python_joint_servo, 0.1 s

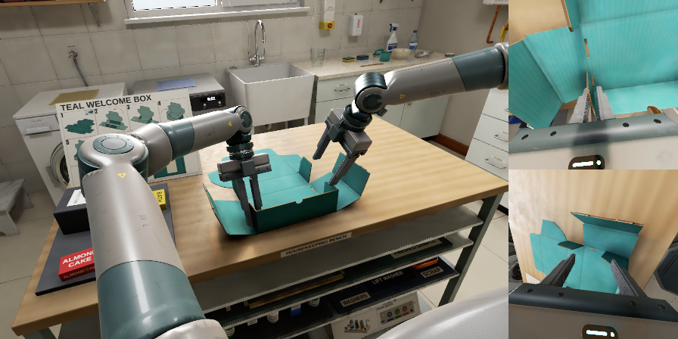R joints 123 35 -120 104 -81 56 -31, 675 -145 100, 35 17 -92, -92 -9 -37, 87. L joints 102 19 -105 74 -54 96 -122, 601 88 30, -43 -4 -90, 9 -100 0, 18. Torso joints 568. Base. Camera 17 220 539, 84 -20 -51, -26 -97 -5
right.servo_j([2.151, 0.603, -2.089, 1.823, -1.410, 0.986, -0.540])
right.gripper.move(0.087)
left.servo_j([1.781, 0.323, -1.836, 1.285, -0.949, 1.678, -2.136])
left.gripper.move(0.018)
torso.move(0.568)
base.move(0.000, 0.000, 0.000)

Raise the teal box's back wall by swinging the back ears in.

right.servo_j([2.146, 0.603, -2.096, 1.832, -1.425, 0.978, -0.530])
right.gripper.move(0.088)
left.servo_j([1.792, 0.272, -1.833, 1.123, -1.034, 1.685, -2.235])
left.gripper.move(0.030)
